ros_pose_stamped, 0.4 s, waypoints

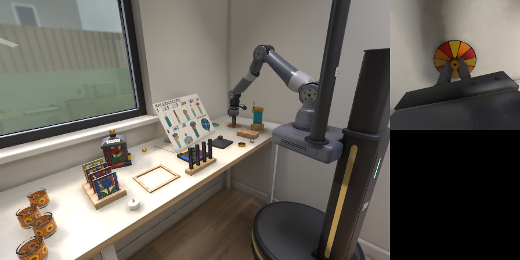R 582 65 18, 0 0 -100, -59 81 0, 21. Base. Camera -453 940 451, 84 -44 -33, -48 -88 -5
pose: {position: {x: 0.5818, y: 0.0649, z: 0.0179}, orientation: {x: -0.311, y: 0.951, z: 0.000, w: 0.000}}
gripper: {position: 0.0212}
base: {forward: 0.0000, left: 0.0000, turn_left: 0.000}

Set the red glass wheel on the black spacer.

pose: {position: {x: 0.5797, y: 0.0637, z: 0.1581}, orientation: {x: -0.306, y: 0.952, z: 0.000, w: 0.001}}
gripper: {position: 0.0014}
